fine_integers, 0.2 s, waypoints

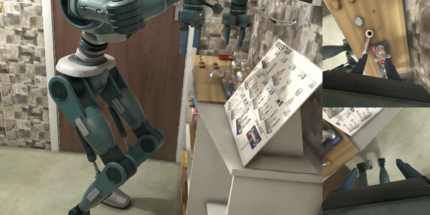R 397 -125 968, 0 0 -100, 0 -100 0, 110. L 458 257 930, 1 0 -100, 98 -20 1, 50. Base. Camera 751 -1166 1204, -36 85 -38, 91 41 7
39736,-12541,96831,-31407,7,4,11000,45809,25708,92956,24201,19857,104,4963,0,0,0

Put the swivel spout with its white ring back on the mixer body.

39724,-12521,96778,-31417,7,-2,11000,43708,29629,89956,24318,19828,44,4963,14,9,-4
